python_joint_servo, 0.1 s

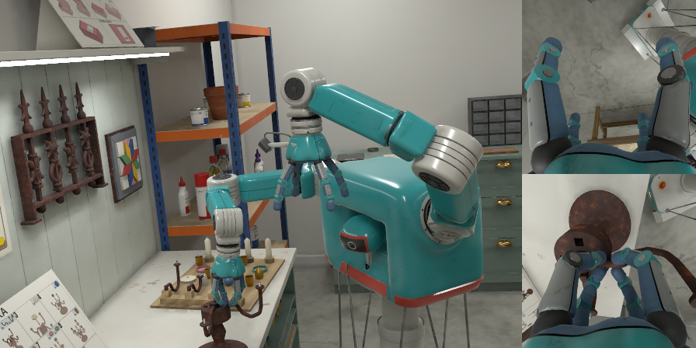R joints 83 40 -74 101 83 -89 -25, 450 -109 153, 9 -4 -100, -23 97 -6, 13, tips 0 -14 122, 13 0 121, 0 13 121, -14 0 122. L joints 119 72 -72 92 -55 115 -34, 383 274 490, 0 0 -100, 0 -100 0, 126, tips 0 73 123, 73 0 123, 0 -73 123, -73 0 123. Torso joints 451. Base. Camera 891 1271 774, -37 -91 -20, -91 39 -9
right.servo_j([1.446, 0.695, -1.285, 1.771, 1.453, -1.550, -0.443])
right.gripper.move(0.013)
right.move_thumb(0.000, -0.014, 0.122)
right.move_index(0.013, 0.000, 0.121)
right.move_middle(0.000, 0.013, 0.121)
right.move_ring(-0.014, 0.000, 0.122)
left.servo_j([2.081, 1.253, -1.254, 1.611, -0.962, 2.010, -0.602])
left.gripper.move(0.126)
left.move_thumb(0.000, 0.073, 0.123)
left.move_index(0.073, 0.000, 0.123)
left.move_middle(0.000, -0.073, 0.123)
left.move_ring(-0.073, 0.000, 0.123)
torso.move(0.451)
base.move(0.000, 0.000, 0.000)

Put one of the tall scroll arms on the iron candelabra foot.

right.servo_j([1.445, 0.694, -1.288, 1.769, 1.449, -1.550, -0.443])
right.gripper.move(0.018)
right.move_thumb(0.000, -0.016, 0.122)
right.move_index(0.015, 0.000, 0.120)
right.move_middle(0.000, 0.015, 0.121)
right.move_ring(-0.016, 0.000, 0.122)
